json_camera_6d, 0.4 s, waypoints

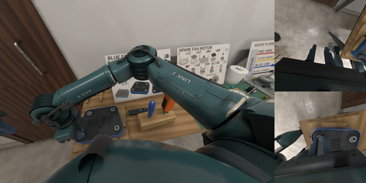R -253 188 409, 0 69 72, -28 -69 67, 17. L -502 152 349, -1 70 71, 98 -15 15, 27. Base. Head -19 46. Camera 501, 0 -70 -72
{"right": {"position": [-0.253, 0.188, 0.409], "rotation": [-0.960, 0.200, -0.194, -0.279, -0.691, 0.666], "gripper": 0.017}, "left": {"position": [-0.502, 0.152, 0.349], "rotation": [-0.211, -0.698, 0.684, 0.977, -0.147, 0.152], "gripper": 0.027}, "base": [0.000, 0.000, 0.000], "head": [-0.338, 0.799]}

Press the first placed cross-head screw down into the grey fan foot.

{"right": {"position": [-0.252, 0.144, 0.416], "rotation": [-0.959, 0.157, -0.237, -0.277, -0.698, 0.661], "gripper": 0.017}, "left": {"position": [-0.502, 0.153, 0.349], "rotation": [-0.211, -0.698, 0.684, 0.977, -0.147, 0.152], "gripper": 0.027}, "base": [0.000, 0.000, 0.000], "head": [-0.336, 0.798]}
